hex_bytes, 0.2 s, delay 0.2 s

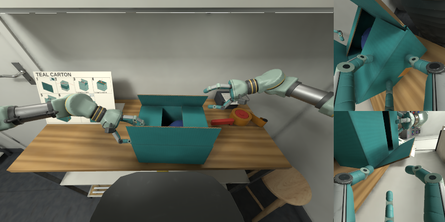R 193 343 443, -90 41 16, -23 -75 63, 81, tips 0 -48 147, 42 24 146, -42 24 147. L -130 433 313, 77 64 0, -32 38 -87, 80, tips 0 48 146, 41 -24 146, -41 -24 147. Base. Head 0 45. Camera 1370, 0 71 71, 100 0 0

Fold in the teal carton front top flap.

93294771E6957137746EC8008008008008008008008008008008008008008008008B9800800800800800800800800800800800800800800
